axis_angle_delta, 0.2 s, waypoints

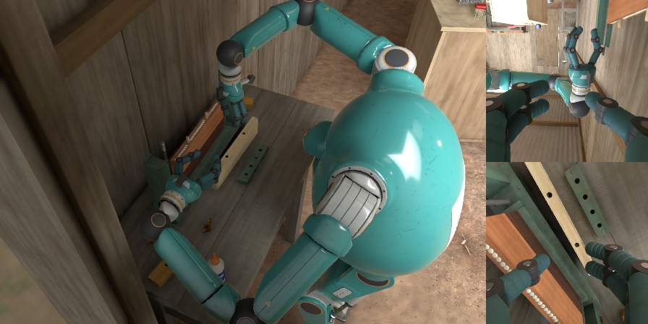R 456 -81 213, 1 0 -100, -88 47 -1, 38, tips 0 -27 145, 12 28 147, -12 28 146. L 410 162 289, -2 -100 -2, 100 -2 2, 38, tips 0 29 146, 12 -27 147, -12 -27 147. Base. Camera -11 824 1162, 28 -60 -75, -91 -42 0

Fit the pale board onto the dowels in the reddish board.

right position: -0.5 -0.7 -3.2; rotation: -0.03 0.05 1.00 9.5; gripper: 3.8; thumb: 0.0 -0.1 0.0; index: 0.0 -0.1 0.0; middle: 0.0 -0.1 0.0
left position: 0.0 0.0 -0.1; rotation: -0.09 1.00 -0.02 0.1; gripper: 3.8; thumb: 0.0 0.0 0.0; index: 0.0 -0.1 0.0; middle: 0.0 -0.1 0.0
